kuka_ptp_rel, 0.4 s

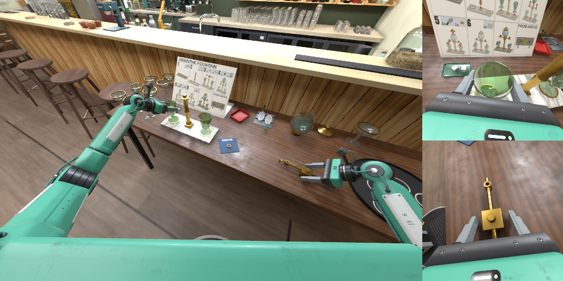R joints -19 49 21 112 -91 73 -53, 456 -424 22, 39 59 -71, 82 -57 -1, 68. L joints 47 33 -33 76 -107 52 -29, 814 238 118, 63 -58 -52, -67 -74 1, 69. Torso joints 579. Base. Camera 133 0 588, 67 1 -74, 1 -100 0

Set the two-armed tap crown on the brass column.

R: PTP_REL {A1 0.07, A2 0.05, A3 -0.12, A4 -0.15, A5 0.08, A6 0.06, A7 0.00}
R: GRIP(0.7)
L: GRIP(59.4)
